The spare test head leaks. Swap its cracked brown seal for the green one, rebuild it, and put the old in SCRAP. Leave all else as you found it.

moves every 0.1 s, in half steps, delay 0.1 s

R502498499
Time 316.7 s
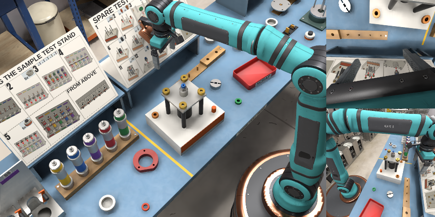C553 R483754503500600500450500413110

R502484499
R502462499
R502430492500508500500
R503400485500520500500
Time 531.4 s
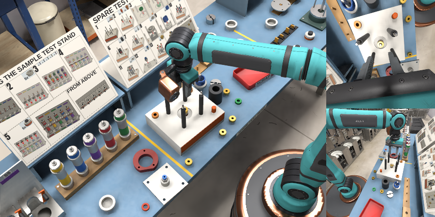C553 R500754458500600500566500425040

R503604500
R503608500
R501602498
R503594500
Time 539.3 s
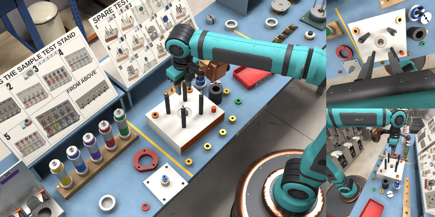C553 R500750458500600500575500566038

R500522500
R501546501
R503576500
R503596500
R501608499
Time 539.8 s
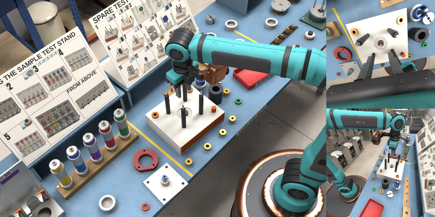C553 R500756459500600500575500566038

R501612499
R503608500
R503600500
R503580500
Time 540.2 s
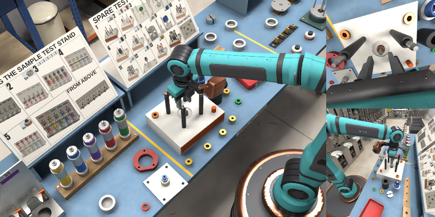C553 R500774459500600500575500566038

R503558500
R501532499
hold
R501504499
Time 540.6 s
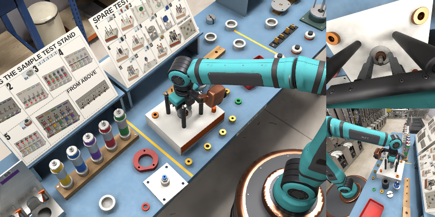C553 R500785459500600500575500566038

R503500500501500501462
hold
hold
hold
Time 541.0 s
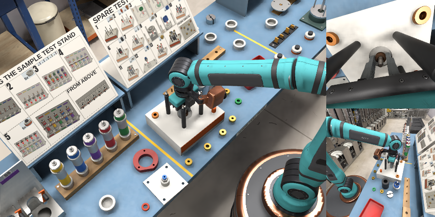C553 R500786459500600500575500566027

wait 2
R501476498
R501454498
R501428498
R501410498
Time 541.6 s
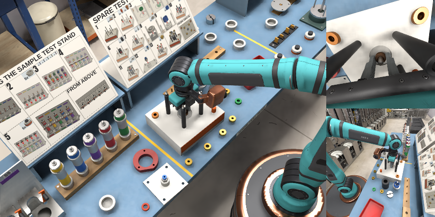C553 R500783459500600500575500566027

R504390498
R506370499
R516360503500502500500
R530362504500504500500
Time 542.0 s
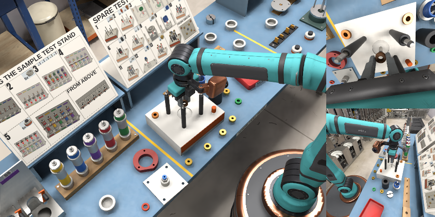C553 R500767458499600500575500566027

R563384508500508500500
R596416511500512500500
R623462516500516500500
R635502518500518500500
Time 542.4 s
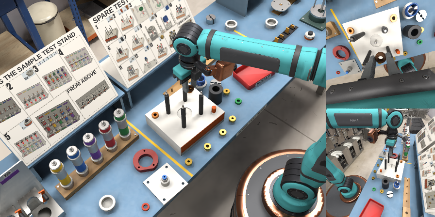C553 R508748460499600500577500563027

R638534518500518497500
R638552517501518498500
R635564517501516498500
R629574517501516498500
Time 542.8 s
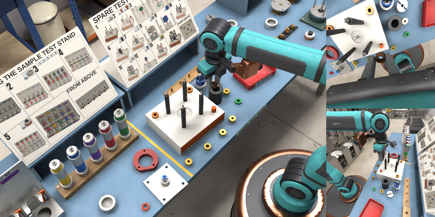C553 R530750463499600500583501555027

R619586516501516498500
R608600513501514498500
R590616511501512498500
R574628510501508498500
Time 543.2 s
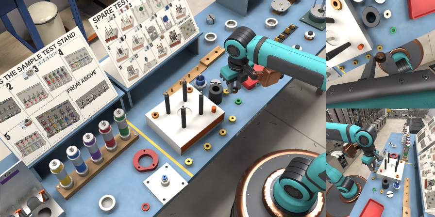C553 R549764465499600500588501548027

R553636507501506498500
R536636504501504498500
R520618501
R509592500
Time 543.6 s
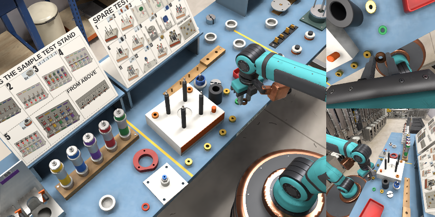C553 R559785467499600500590501544027

R504554500
R503526499
hold
hold
